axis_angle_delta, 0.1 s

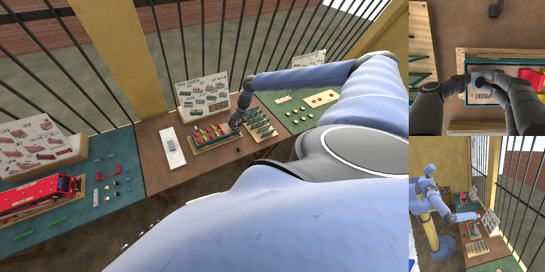R 563 -535 97, 0 4 -100, 11 99 4, 15, tips 0 -20 175, 15 16 177, -15 18 177. Base. Head -27 57. Camera 117 -42 919, 49 -25 -84, -46 -89 0

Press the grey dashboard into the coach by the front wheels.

position: 0.0 -0.1 0.2; gripper: 0.0; thumb: 0.0 1.1 -0.4; index: 0.0 -1.0 -0.4; middle: 0.0 -1.0 -0.4
base: 0.0 0.0 0.0
